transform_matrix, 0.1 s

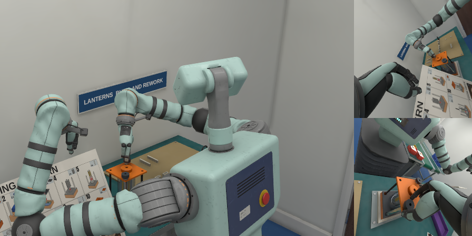R 475 -73 168, 0 0 -100, -61 80 0, 19, tips 13 17 105, 13 60 106, 6 37 54. L 426 199 323, 10 -14 -99, -58 80 -17, 9, tips 13 -29 105, 18 -50 105, 4 -50 106. Base. Camera -573 1013 957, 57 -73 -39, -78 -63 5
right matrix: -0.795 -0.606 0.001 0.475 -0.606 0.795 0.002 -0.073 -0.002 0.001 -1.000 0.168; gripper: 0.019; thumb: 0.013 0.017 0.105; index: 0.013 0.060 0.106; middle: 0.006 0.037 0.054
left matrix: -0.809 -0.579 0.101 0.426 -0.587 0.798 -0.137 0.199 -0.001 -0.171 -0.985 0.323; gripper: 0.009; thumb: 0.013 -0.029 0.105; index: 0.018 -0.050 0.105; middle: 0.004 -0.050 0.106
base: 0.000 0.000 0.000

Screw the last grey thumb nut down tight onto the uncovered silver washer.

right matrix: -0.449 -0.893 0.007 0.475 -0.894 0.449 0.000 -0.073 -0.003 -0.006 -1.000 0.169; index: 0.013 0.061 0.106; middle: 0.006 0.036 0.059
left matrix: -0.810 -0.578 0.102 0.426 -0.587 0.798 -0.137 0.199 -0.002 -0.171 -0.985 0.323; gripper: 0.008
